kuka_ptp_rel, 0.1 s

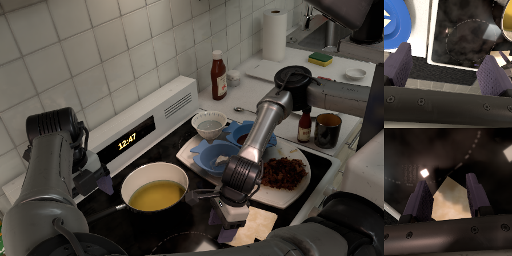R joints 88 -5 -101 107 -110 66 46, 338 190 957, 12 32 -94, 94 -34 0, 49. L joints -16 119 20 105 -62 85 35, 431 454 1187, 0 0 -100, 21 -98 0, 94. Torso joints 422. Base. Camera -90 550 1677, 66 -48 -58, -64 -77 -10

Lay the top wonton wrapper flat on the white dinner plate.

R: PTP_REL {A1 -0.28, A2 -0.05, A3 -0.52, A4 -0.26, A5 -0.41, A6 -0.42, A7 0.01}
R: GRIP(39.8)
